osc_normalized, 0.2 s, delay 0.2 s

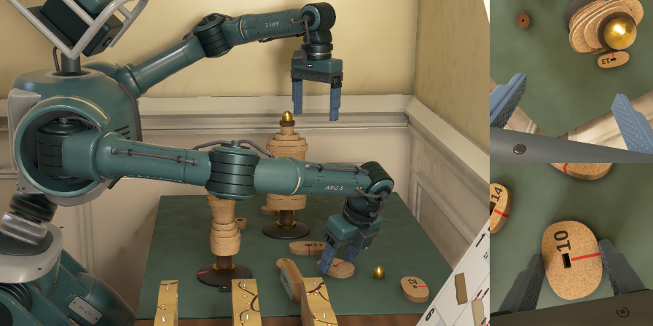R 555 -126 18, -25 34 -91, 81 59 0, 58. L 539 131 271, 0 0 -100, -70 72 0, 92. Base. Camera 318 -1600 644, 4 96 -27, 100 -4 0

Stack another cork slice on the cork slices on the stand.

[-0.025, -0.044, 0.157, 0.000, 0.001, -0.201, 0.01, 0.000, 0.000, 0.000, 0.000, 0.000, 0.000, -0.67, 0.000, 0.000, 0.000]
